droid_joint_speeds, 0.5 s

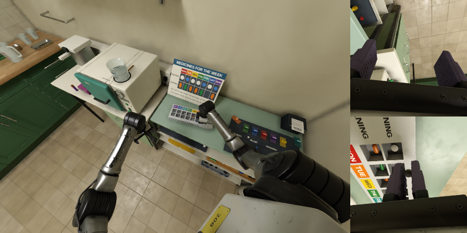R joints -2 24 13 98 24 -100 -47, 377 -455 956, 0 0 -100, -62 79 0, 13. L joints 51 -1 -64 74 45 -100 62, 512 -76 1077, 0 0 -100, 0 100 0, 94. Torso joints 581. Base. Camera 209 -45 1714, 37 -34 -87, -67 -74 0

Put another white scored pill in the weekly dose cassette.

[0.48, -0.12, -0.25, -0.55, -0.18, 0.15, 0.02, 0.91, 0.00, 0.00, 0.00, 0.00, 0.00, 0.00, 0.00, 0.00, 0.001, 0.000, 0.000, 0.000]
